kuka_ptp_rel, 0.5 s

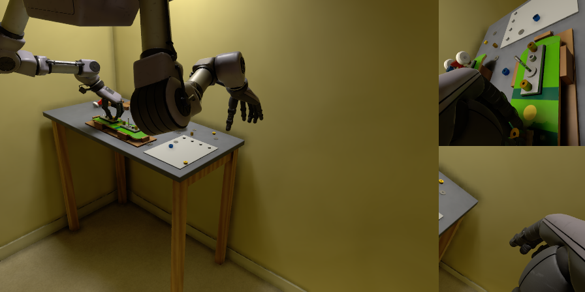R joints -36 30 139 9 -65 24, 307 -329 1006, 0 0 -100, 100 0 0, 96, tips 15 -12 123, 26 105 124, 5 106 125, -16 106 122, -40 102 103. L joints -25 28 109 51 -53 -57, 314 326 846, 10 7 -99, -60 80 0, 8, tips 15 -34 124, 21 -58 126, 5 -57 125, -12 -43 56, -28 -40 51. Torso joints 764. Base. Camera -499 -775 1348, 76 48 -43, 57 -82 8

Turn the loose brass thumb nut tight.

R: PTP_REL {A1 0.25, A2 -0.41, A3 -0.03, A4 0.01, A5 -0.21, A6 -0.38}
L: PTP_REL {A1 -0.52, A2 -23.84, A3 -3.48, A4 -64.04, A5 4.60, A6 72.57}
L: GRIP(14.5)
L: SET_thumb({thumb_x -0.2, thumb_y 5.0, thumb_z 0.0})
L: SET_index({index_x 0.2, index_y -3.8, index_z -0.7})
L: SET_middle({middle_x 0.0, middle_y -3.4, middle_z -0.4})
